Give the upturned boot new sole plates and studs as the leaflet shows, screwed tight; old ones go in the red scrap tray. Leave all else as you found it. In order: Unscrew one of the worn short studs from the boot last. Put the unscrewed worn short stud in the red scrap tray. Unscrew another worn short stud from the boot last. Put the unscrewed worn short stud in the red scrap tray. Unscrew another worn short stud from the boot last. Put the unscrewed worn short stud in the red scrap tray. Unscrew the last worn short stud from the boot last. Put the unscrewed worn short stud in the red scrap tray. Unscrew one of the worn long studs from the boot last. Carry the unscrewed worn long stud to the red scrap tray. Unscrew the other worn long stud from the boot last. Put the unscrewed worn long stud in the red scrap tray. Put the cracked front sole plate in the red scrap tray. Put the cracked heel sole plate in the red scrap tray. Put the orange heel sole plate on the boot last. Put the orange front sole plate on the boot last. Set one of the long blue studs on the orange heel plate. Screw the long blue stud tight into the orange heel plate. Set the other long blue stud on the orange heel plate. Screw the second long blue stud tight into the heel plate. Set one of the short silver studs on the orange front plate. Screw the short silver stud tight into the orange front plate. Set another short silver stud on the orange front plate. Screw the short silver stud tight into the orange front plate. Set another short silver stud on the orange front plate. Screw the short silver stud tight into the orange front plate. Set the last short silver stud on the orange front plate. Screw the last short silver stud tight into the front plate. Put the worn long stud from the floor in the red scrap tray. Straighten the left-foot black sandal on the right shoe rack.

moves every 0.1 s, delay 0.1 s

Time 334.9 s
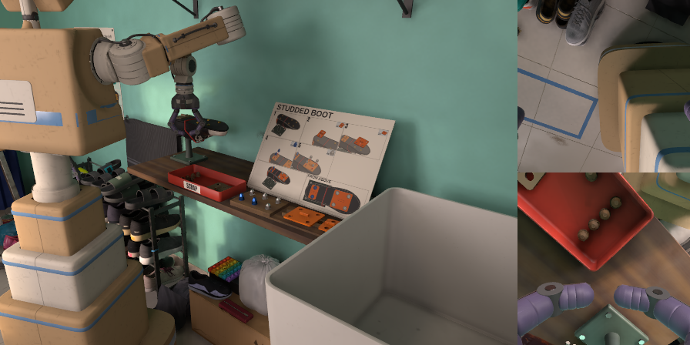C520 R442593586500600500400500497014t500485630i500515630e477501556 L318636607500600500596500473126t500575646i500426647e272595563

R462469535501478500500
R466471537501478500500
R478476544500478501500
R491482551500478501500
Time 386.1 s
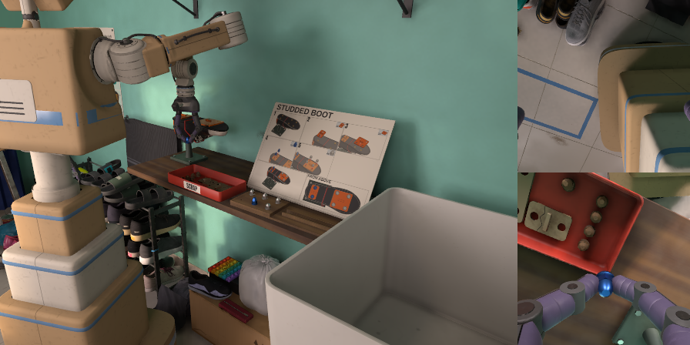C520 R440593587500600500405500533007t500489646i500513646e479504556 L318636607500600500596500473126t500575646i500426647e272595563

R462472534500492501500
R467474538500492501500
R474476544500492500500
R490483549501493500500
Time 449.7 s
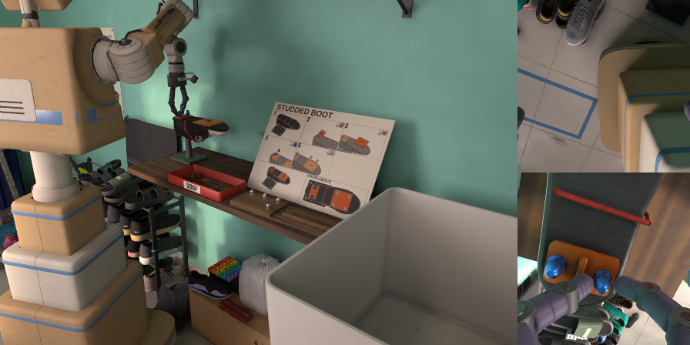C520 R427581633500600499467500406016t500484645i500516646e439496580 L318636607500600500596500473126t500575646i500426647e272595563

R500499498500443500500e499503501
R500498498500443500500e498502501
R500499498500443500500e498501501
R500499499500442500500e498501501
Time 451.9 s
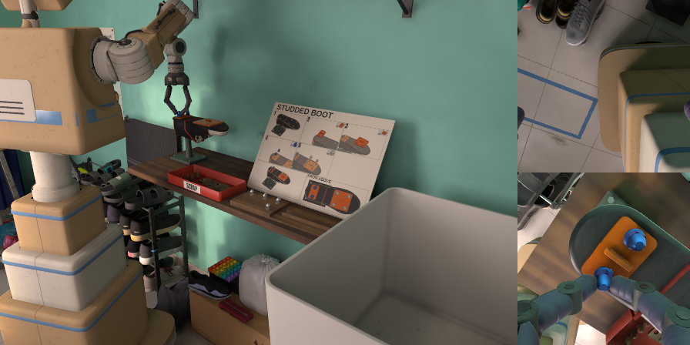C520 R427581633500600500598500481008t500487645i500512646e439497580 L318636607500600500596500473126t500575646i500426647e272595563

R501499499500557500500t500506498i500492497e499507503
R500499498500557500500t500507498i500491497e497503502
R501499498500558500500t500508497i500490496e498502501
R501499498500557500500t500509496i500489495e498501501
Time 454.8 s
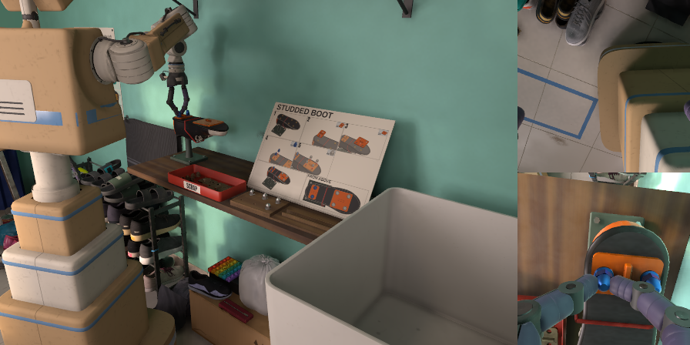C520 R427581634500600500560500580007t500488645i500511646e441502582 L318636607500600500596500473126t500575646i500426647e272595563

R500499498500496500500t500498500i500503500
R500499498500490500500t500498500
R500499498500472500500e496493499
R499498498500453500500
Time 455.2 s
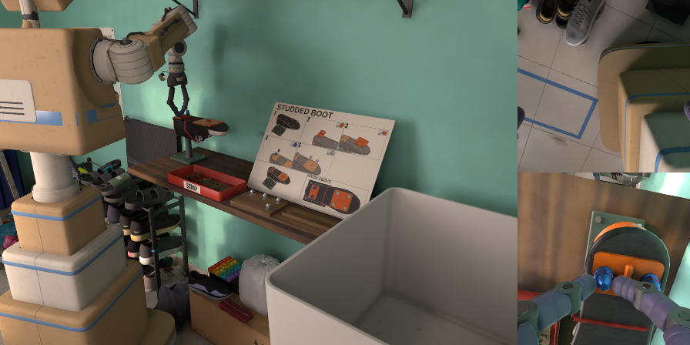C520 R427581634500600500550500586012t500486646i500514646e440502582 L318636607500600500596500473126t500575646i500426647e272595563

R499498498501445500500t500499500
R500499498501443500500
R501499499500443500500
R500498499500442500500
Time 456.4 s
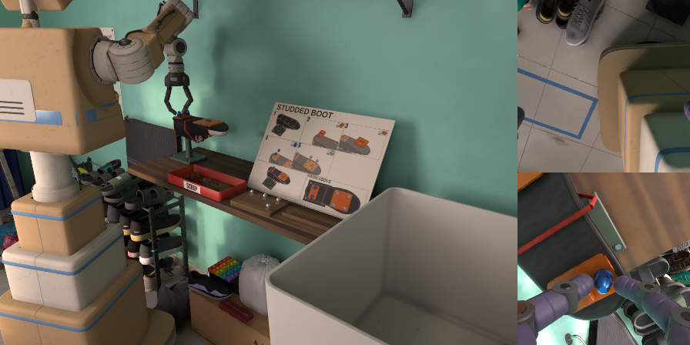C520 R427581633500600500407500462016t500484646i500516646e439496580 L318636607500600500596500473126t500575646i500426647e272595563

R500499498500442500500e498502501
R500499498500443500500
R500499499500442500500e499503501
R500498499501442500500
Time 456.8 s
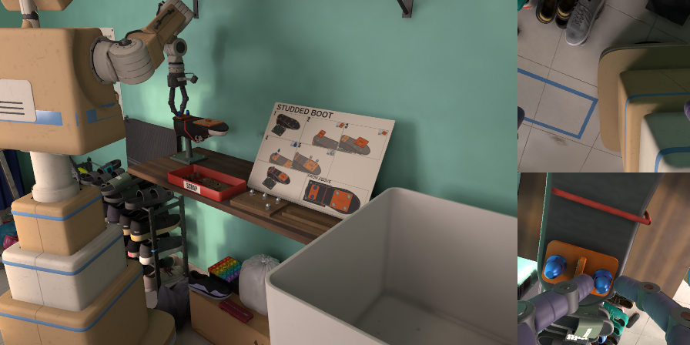C520 R427581633500600499467499405016t500484645i500516646e439496580 L318636607500600500596500473126t500575646i500426647e272595563

R500499498500443500500e500502500
R500499498500443500500e499503501
R500499498500444500500e499503501
R500498499500443500500e498501501
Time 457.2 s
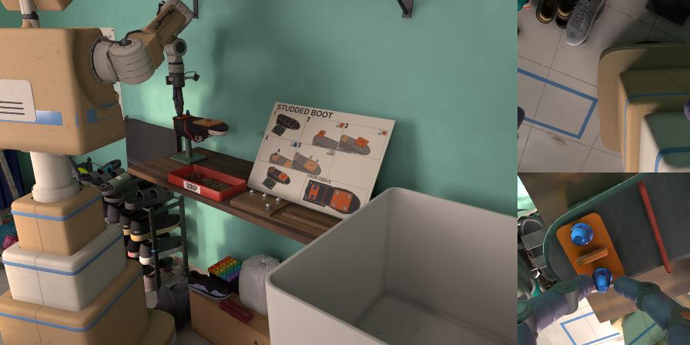C520 R427581633500600500539500408016t500484646i500516646e439496580 L318636607500600500596500473126t500575646i500426647e272595563

R500499499500442500500e498502501
R500499499500442500500e499503501
R500500498500442500500
R500499498500447500500e498499500
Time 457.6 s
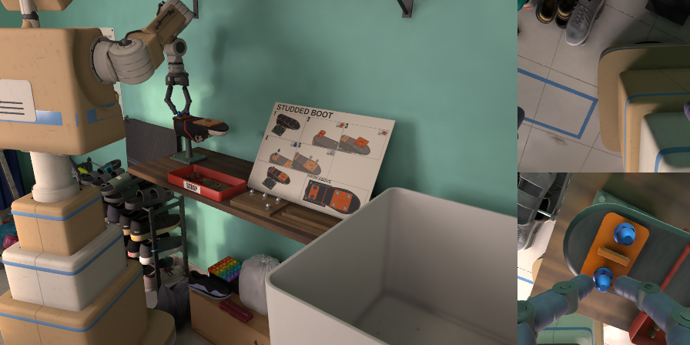C520 R427581634500600500598500478016t500484646i500516646e439496580 L318636607500600500596500473126t500575646i500426647e272595563

R500498498500467500500
R501499498500487500500
hold
R500499499
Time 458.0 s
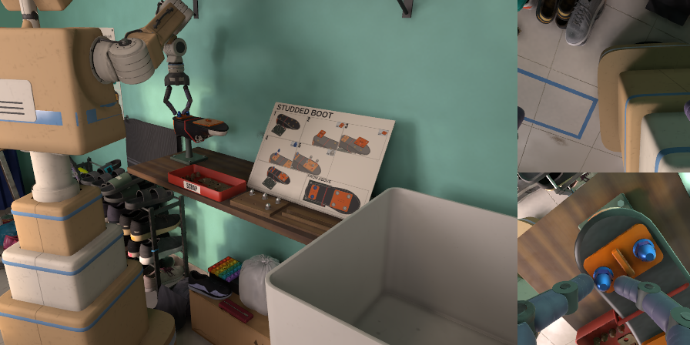C520 R427581633500600500598500519016t500484646i500516646e438495580 L318636607500600500596500473126t500575646i500426647e272595563

hold
hold
Rt500504500i500496500
hold
R500499498500501500500i500496500
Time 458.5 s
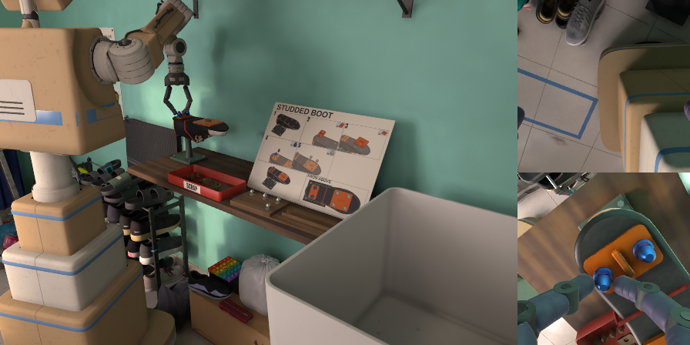C520 R427581634500600500598500519015t500484646i500515646e438495580 L318636607500600500596500473126t500575646i500426647e272595563

R500499498500502500500t500499500i500499500
R500499498500503500500t500505498i500492497
R500499498500508500500
R500499499500526500500t500506498
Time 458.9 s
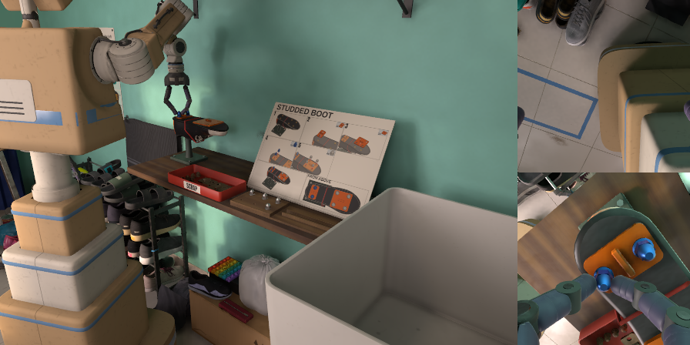C520 R427581633501600500599500516011t500486646i500513646e438495580 L318636607500600500596500473126t500575646i500426647e272595563

R500499499501546500500
R500499499501555500500
R501499498500558500500t500505498i500491497
R501499498500558500500t500506498i500490496e499505502
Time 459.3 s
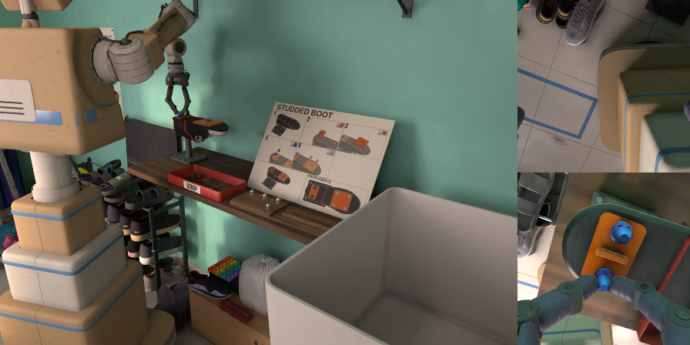C520 R427581634500600500592500461008t500487645i500512646e440498581 L318636607500600500596500473126t500575646i500426647e272595563

R500499498500557500500t500507497i500489495e498501501
R500499498500558500500e498501501
R501499498500556500500t500509496i500487494e498501501
R501499498500556500500t500510496i500486494e497500501
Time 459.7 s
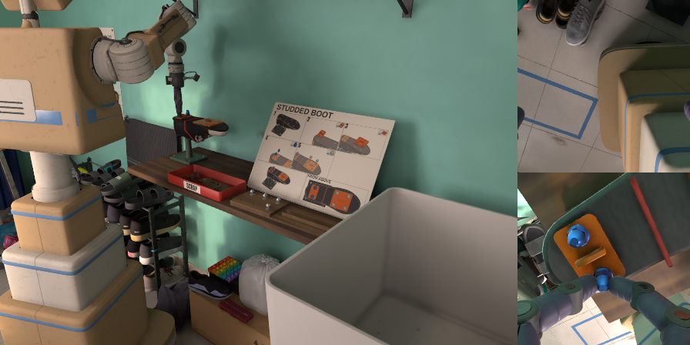C520 R427581634500600500521500402007t500487645i500511646e440500581 L318636607500600500596500473126t500575646i500426647e272595563

R501499498500558500500
R501499498500558500500t500512495i500484493e498502501
R501499498500557500500i500483492e497498500
R501499498500557500500t500513494i500481491
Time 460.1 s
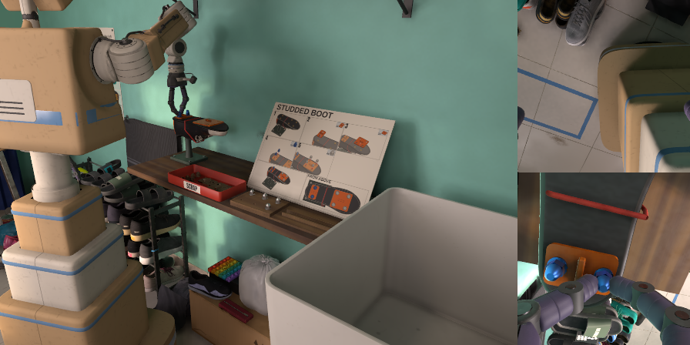C520 R427581634500600500441500420007t500488645i500511646e440500581 L318636607500600500596500473126t500575646i500426647e272595563

R501499497500557500500e499502501
R501499497500558500500t500514494i500479490e497500501
R500499497500557500500e497500501
R500499497500558500500e498501501
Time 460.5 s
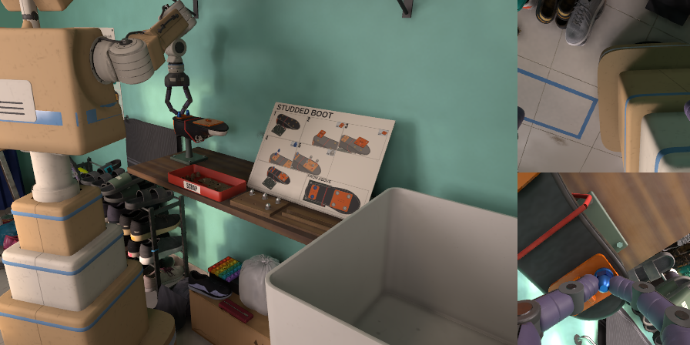C520 R427581634500600500400500490006t500488645i500511646e440499581 L317636607500600500596500473126t500575646i500426647e272595563

R500499497500558500500e497502502
R500499497500556500500e497502502
R500499498500557501500e497502502
R500499498500557501500e497501501
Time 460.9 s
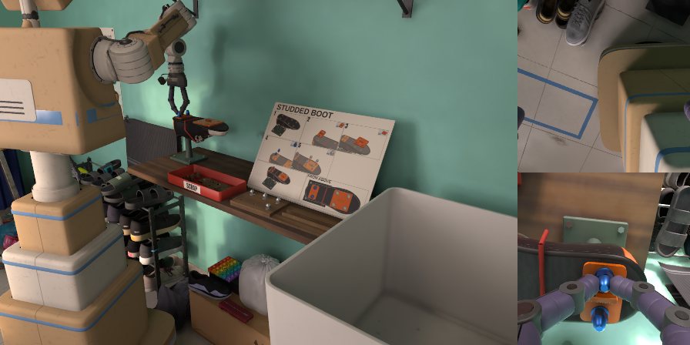C520 R427581634501600500427500568006t500489645i500511646e440499581 L318636607500600500596500473126t500575646i500426647e272595563

R500499497500557500500e497501501
R500499497500557500500e499502501
R500499498500558500500e498503502
R500499498500557500500
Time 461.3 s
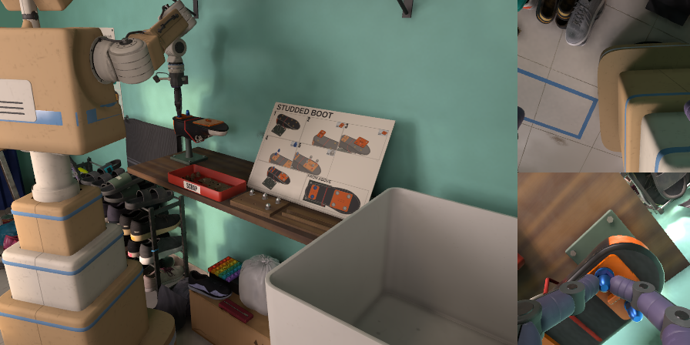C520 R427581634500600500503500600006t500489645i500512646e440499581 L318636607500600500596500473126t500575646i500426647e272595563

R499499498500553500500
R500499498500534500500
R500499498500512500500
hold
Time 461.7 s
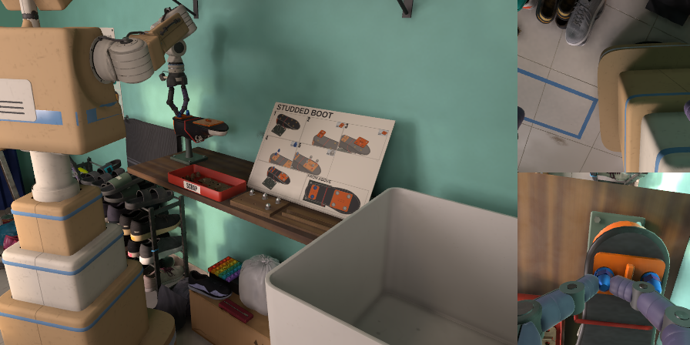C520 R427581634500600500559500581006t500489645i500511646e440502582 L318636607500600500596500473126t500575646i500426647e272595563

hold
Rt500511495i500483492
R500499498500499500500t500504499i500494498
R500499498500496500500t500499500i500501500
R500498498500489500500t500497500i500503500
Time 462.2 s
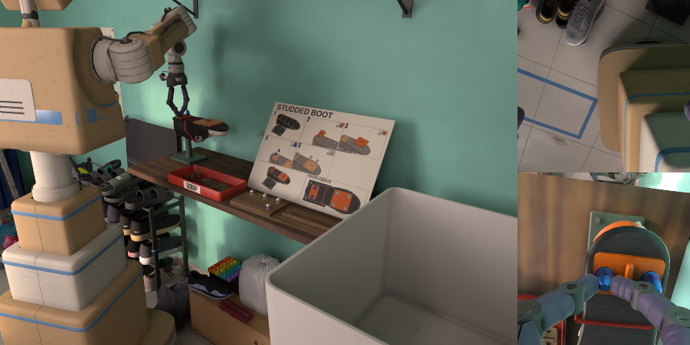C520 R427581634500600500560500580007t500488646i500512646e440502582 L318636607500600500596500473126t500575646i500426647e272595563

R500498498500471500500e497493498
R500499498501454500500
R500498498501445500500t500499500
R500498499500444500500
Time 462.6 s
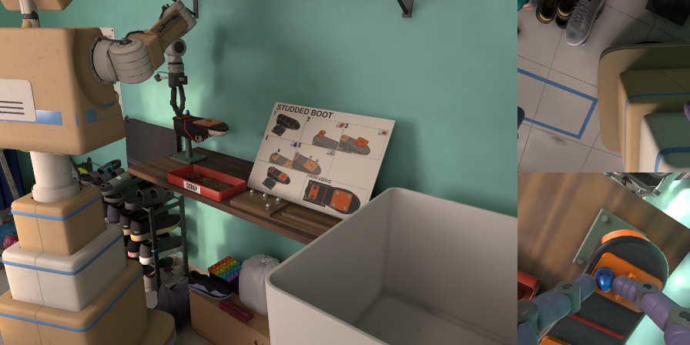C520 R427581633501600500514500599013t500486645i500515646e440499581 L318636607500600500596500473126t500575646i500426647e272595563

R500499499499443500500
R500499499500442500500t500499500i500501500
R500499498500442501500e499498499
R500498498500443500500t500498500e499502501
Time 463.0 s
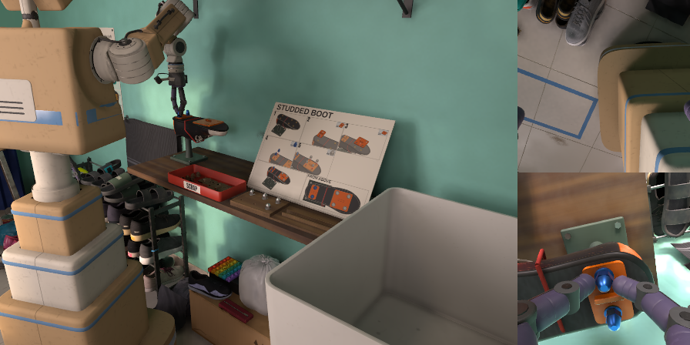C520 R427581634500600500444500583013t500485646i500515646e439496580 L318636607500600500596500473126t500575646i500426647e272595563

R500499498500443500500i500501500e498503502
R500499499500443500500e499502501
R500499498500442500500e499503501
R500498498500442500500
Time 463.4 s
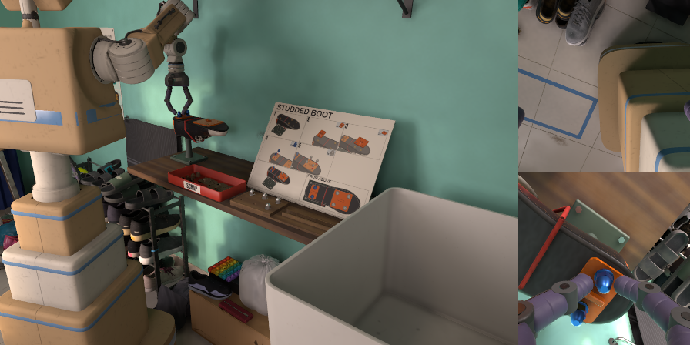C520 R427581634500600500400500503016t500483646i500516646e439496580 L318636607500600500596500473126t500575646i500426647e272595563

R500499498500442500500e498502501
R500498499500443500500e498503502
R500499499500443500500e499503501
R500499499500442500500e498502501
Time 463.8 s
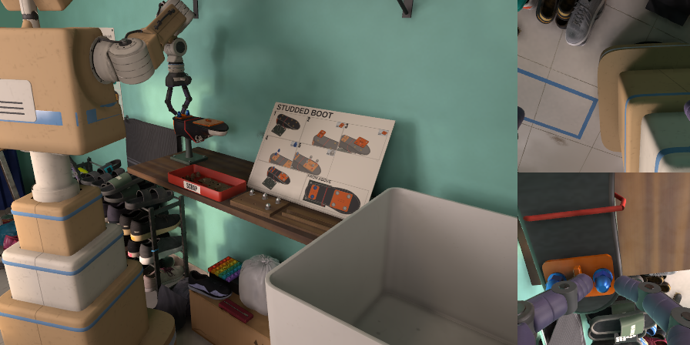C520 R427581634500600500431500428017t500483646i500516646e439496580 L318636607500600500596500473126t500575646i500426647e272595563

R500499498500442500500e499502501
R500499498500442500500e499502501
R500499498500442500500
R500499499501442500500e498501501
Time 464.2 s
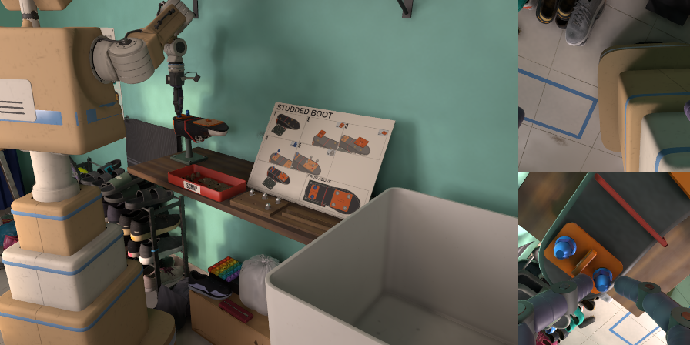C520 R427581633500600499508499400017t500483646i500516646e439496580 L318636607500600500596500473126t500575646i500426647e272595563

R500499499501442500500
R501499498500442500500e499503501
R500498498500442500500e498503502
R500499498500443500500e499503502
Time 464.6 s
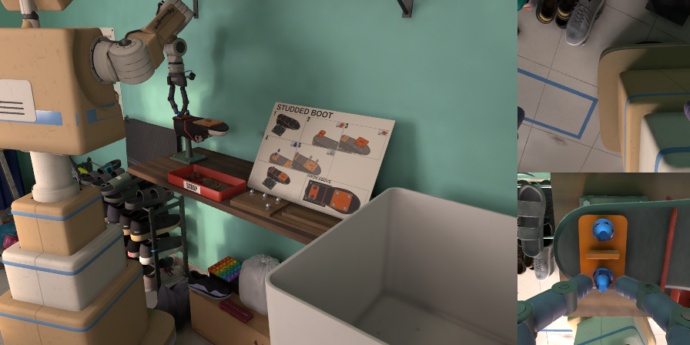C520 R427581633500600500581500441017t500483646i500516646e438496580 L318636607500600500596500473126t500575646i500426647e272595563

R500499499500444500500e499502501
R500499498500447500500
R500499498500467500500
R500499498500488500500
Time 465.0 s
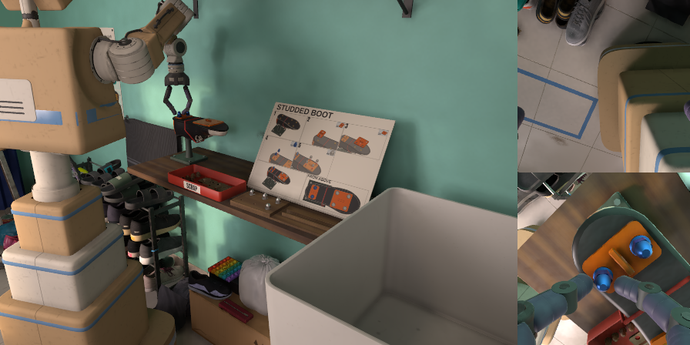C520 R427581634500600500600500508017t500483646i500516646e438495580 L318636607500600500596500473126t500575646i500426647e272595563

R500499499
hold
hold
Rt500504500i500496500
hold
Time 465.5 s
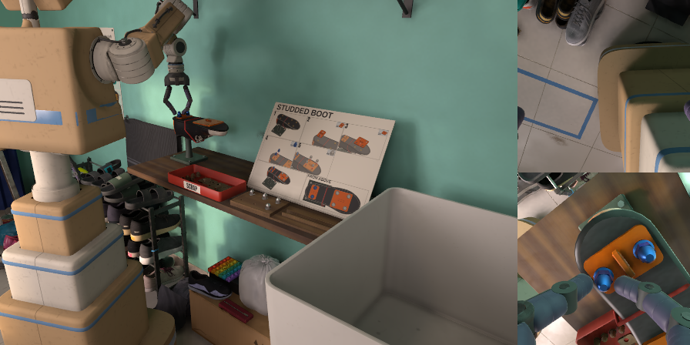C520 R427581634500600500598500519017t500483646i500516646e438495580 L318636607500600500596500473126t500575646i500426647e272595563

R500499498500501500500
Rt500504500i500496500
R500499498500503500500t500502499i500496498
R500499498500508500500t500504498i500492497
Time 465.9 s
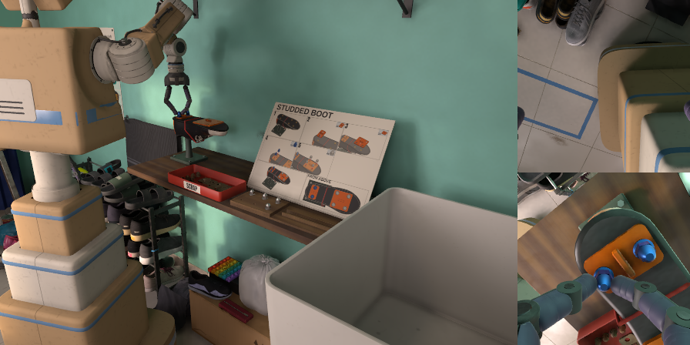C520 R427581634500600500598500518010t500487646i500513647e438495580 L318636607500600500596500473126t500575646i500426647e272595563

R500499499500527500500t500505498i500491497
R500499499501546500500
R500499498501556500500t500506498
R500499498500556500500t500507498i500490496
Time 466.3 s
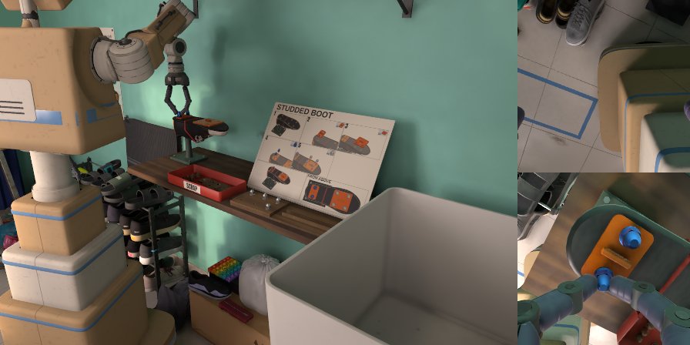C520 R427581634500600500596500471008t500487645i500512646e439497580 L318636607500600500596500473126t500575646i500426647e272595563

R500499498500558500500t500507497i500489495e499508503
R500499498500557500500t500508497i500488495e498502501
R501499498500557500500t500509496i500487494e497501501
R501499498500557500500e497502502
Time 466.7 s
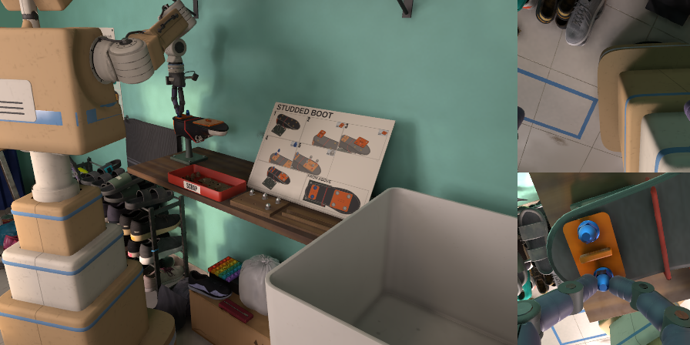C520 R427581634500600500542500409007t500488646i500511646e440499581 L318636607500600500596500473126t500575646i500426647e272595563

R501499498500558500500t500511495i500485493e498501501
R501499498500557500500t500512495i500484493e498501501
R501499498500557500500i500483492e498502501
R501499498500558500500t500513494i500481491e498502501
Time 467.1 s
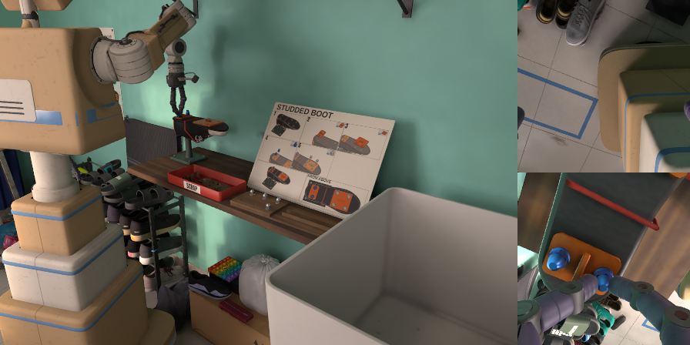C520 R427581634500600500470500405006t500488645i500511646e440499581 L317636607500600500596500473126t500575646i500426647e272595563

R501499498500557500500e498501501
R501499498500558500500t500515493i500479490e498501501
R501499497500558500500e499502501
R501499497500558500500i500478489e498502501
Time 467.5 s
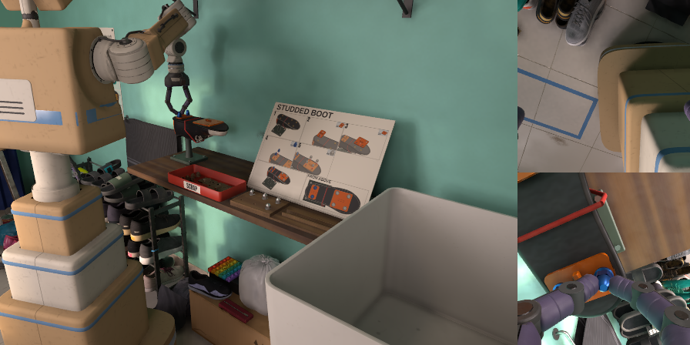C520 R427581634500600500405500470006t500489645i500511646e440499581 L317636607500600500596500473126t500575646i500426647e272595563

R500499497500557500500e497501501
R500499497500557500500e497502502
R500499497500557500500e497502502
R500499497500558501500e498502502
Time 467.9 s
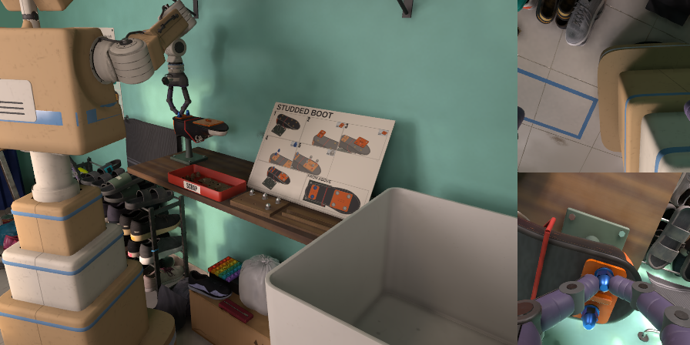C520 R427581634500600500414500552006t500489645i500511646e440499581 L318636607500600500596500473126t500575646i500426647e272595563

R500499497500557501500e498501501
R500499498500557500500e497501501
R500499498500557500500e497503502
R500499498500558500500e497503502
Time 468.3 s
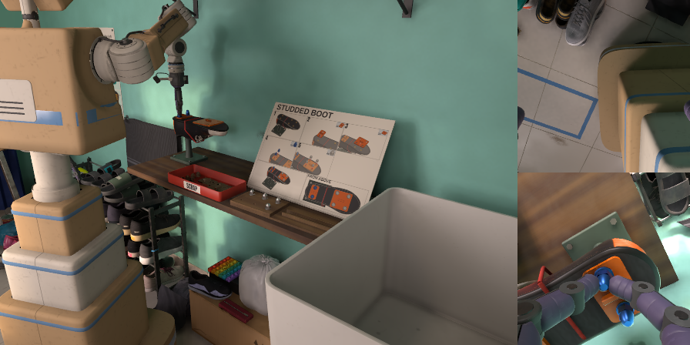C520 R427581634500600500482500598006t500489645i500511646e440499581 L318636607500600500596500473126t500575646i500426647e272595563

R500499498500557500500
R499499498500554500500
R500499498500534500500
R500499498500513500500
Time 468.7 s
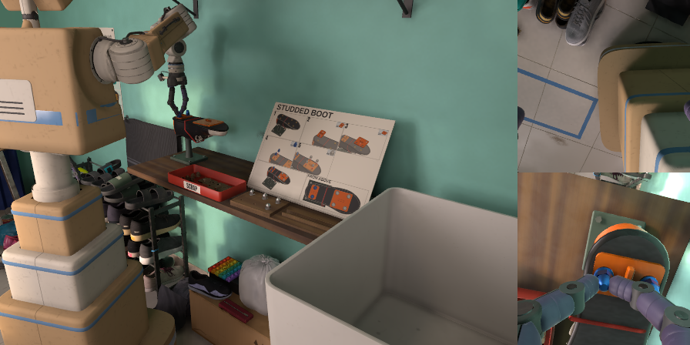C520 R427581634500600500551500586006t500489645i500511646e440502582 L318636607500600500596500473126t500575646i500426647e272595563

hold
hold
Rt500511495i500483492
R500499498500498500500t500504499i500494498
R500499498500495500500t500499500i500501500
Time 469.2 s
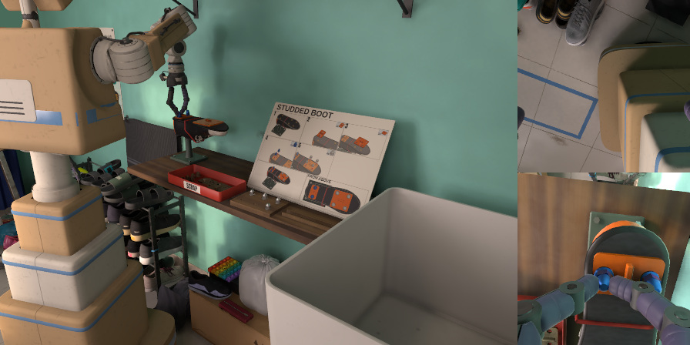C520 R427581634500600500561500579006t500489645i500511646e440502582 L318636607500600500596500473126t500575646i500426647e272595563

R500499498500490500500t500497500i500503500
R500499498500473500500
R500498498500456500500e497490497
R500498498500448500500i500501500
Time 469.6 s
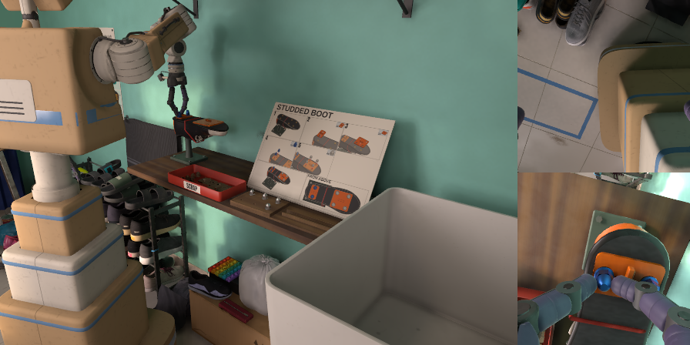C520 R427581634500600500544500590011t500486646i500514646e440502582 L318636607500600500596500473126t500575646i500426647e272595563

R500498498500446500500
R500499499500446501500t500499500
R500499499500446501500i500501500
R500499498500447500500t500499500e498499500
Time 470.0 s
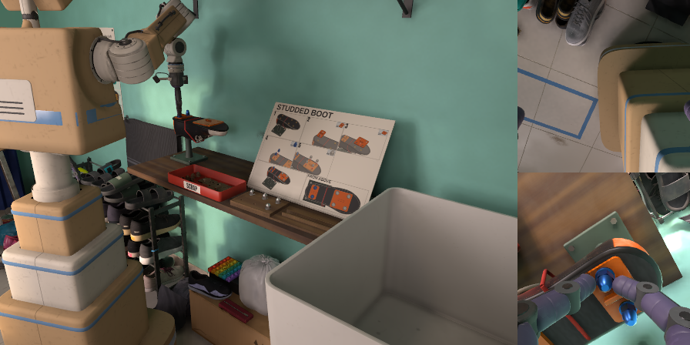C520 R427581634500600500466500594013t500485646i500515646e439497580 L318636607500600500596500473126t500575646i500426647e272595563

R500498498501446500500t500499500
R500498499500446500500i500501500e499503501
R500499498500446500500t500499500
R500500498500446500500e499502501
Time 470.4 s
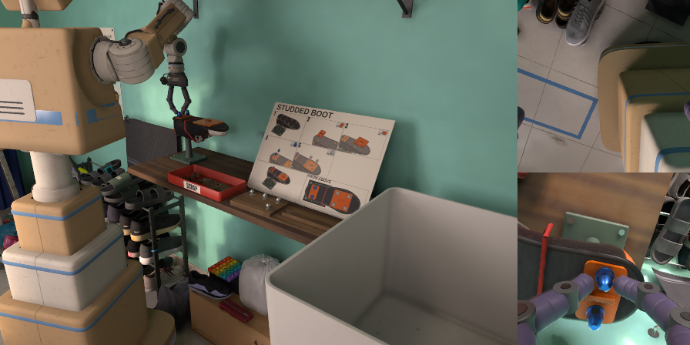C520 R427581634500600500409500542015t500484646i500516646e439496580 L318636607500600500596500473126t500575646i500426647e272595563

R500499498500446500500e499503501
R500499498500446500500e498503502
R500499499500445500500e498503502
R500498499500445500500e498503502
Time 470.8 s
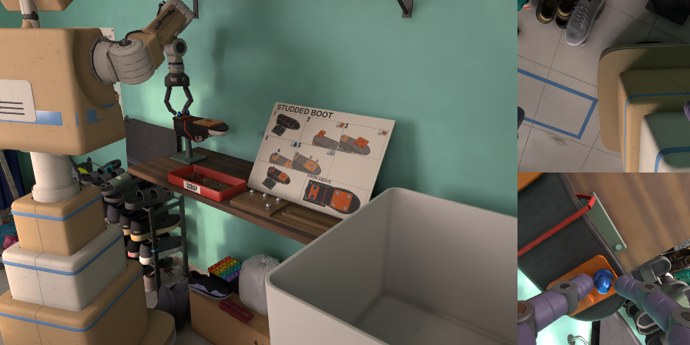C520 R427581633500600500403500474016t500483646i500516646e439496580 L318636607500600500596500473126t500575646i500426647e272595563

R500499499500446500500t500499501
R500499498500445500500e497501501
R500499498501446500500e500503501
R501499499501446500500e500503501
